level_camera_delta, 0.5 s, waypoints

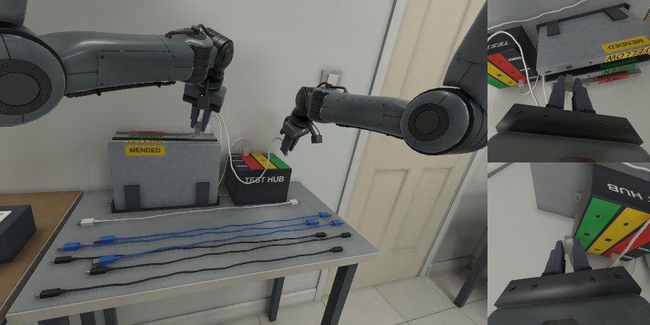R 178 226 802, -10 86 50, -77 25 -59, 19. L -111 137 649, -20 87 45, -97 -24 2, 19. Base. Camera 405, 3 35 94, 100 -10 0

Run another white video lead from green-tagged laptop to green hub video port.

R463506524513525530481 L522512550529476483481 B500500500
